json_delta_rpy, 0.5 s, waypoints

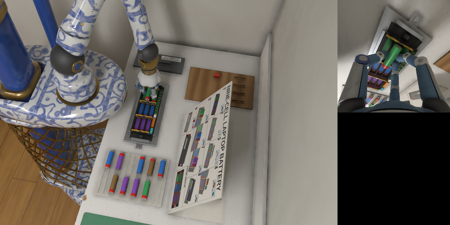R 310 113 45, 0 1 -100, 100 -1 0, 17, tips 0 -23 147, 9 10 143, -9 10 144. Base. Camera 506 -697 1213, -8 53 -85, 99 17 2

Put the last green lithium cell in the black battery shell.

{"arm": {"position": {"x": 31.1, "y": -171.1, "z": 14.8}, "rotation": {"roll": -0.4, "pitch": -0.1, "yaw": 0.0}, "grip": 0.30, "thumb": {"thumb_x": 0.0, "thumb_y": -7.7, "thumb_z": -0.5}, "index": {"index_x": 16.5, "index_y": 5.7, "index_z": 3.2}, "middle": {"middle_x": -16.3, "middle_y": 5.3, "middle_z": 2.6}}, "base": {"forward": -0.1, "left": 0.2, "turn_left": 0.0}}
